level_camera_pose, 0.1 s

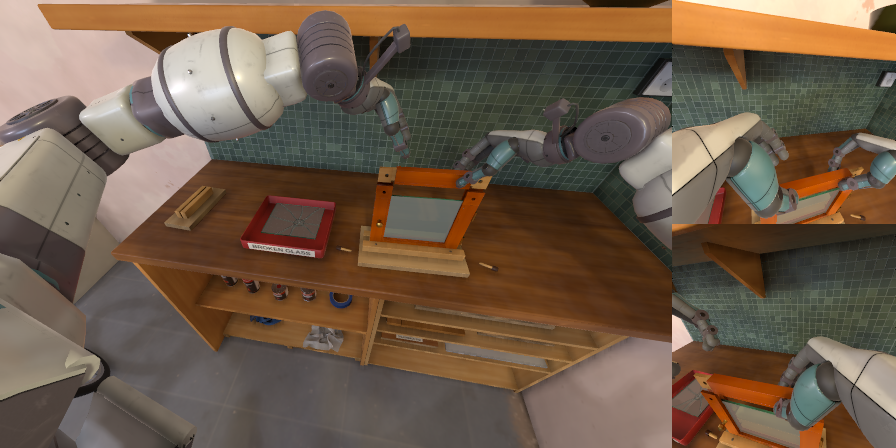R 300 319 503, -57 82 9, 13 -1 99, 13, tips 21 41 153, 29 74 154, 6 75 154. L 146 238 516, 57 82 -7, -13 0 -99, 50, tips 21 -23 153, 30 -93 155, 6 -93 155. Base. Head 22 43. Camera 605, 0 69 73, 100 0 0
R575580376443582509513499599013t500500500i500500500m500500500 L537560379557582493487500401050t500500500i500500500m500500500 B500500500 E500500

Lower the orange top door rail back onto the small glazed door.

R575580376443581509513499599000t505545478i500467483m501482491 Lt500500501m500499500
